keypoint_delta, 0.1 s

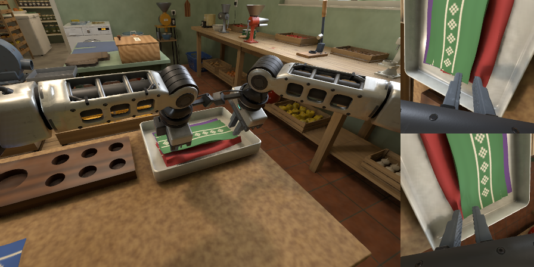R 104 319 486, -16 90 40, -35 -43 83, 19. L -74 320 413, -16 91 39, 35 42 -84, 19. Base. Head -12 35. Camera 1164, 0 57 82, 100 0 0

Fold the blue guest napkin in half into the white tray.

R503483490500501497500502497 L504484490499500497499501497 B500500500 E501500
